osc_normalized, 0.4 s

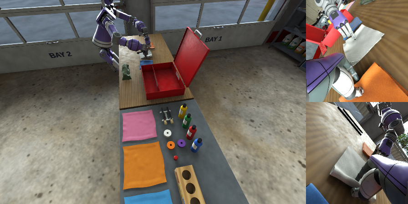R 431 -397 876, 25 9 -96, 1 100 10, 7, tips 15 32 124, 15 65 125, 7 44 74, -10 40 66. L 498 -183 875, 25 3 -97, 0 100 3, 9, tips 14 -29 124, 15 -64 125, 6 -43 73, -10 -40 66. Base. Camera 262 -1851 1734, 10 64 -76, 98 -18 -2

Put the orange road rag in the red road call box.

[0.000, 0.000, 0.000, 0.000, 0.000, 0.000, 1.00, 0.010, 0.091, -0.028, 0.014, -0.084, -0.027, 0.001, -0.001, -0.031, 0.000, 0.000, -0.027, 0.000, 0.000, 0.000, 0.000, 0.000, 0.000, 1.00, 0.001, -0.014, -0.003, 0.003, 0.018, -0.003, 0.000, -0.002, 0.004, 0.000, 0.000, 0.000, 0.000, 0.000, 0.000]
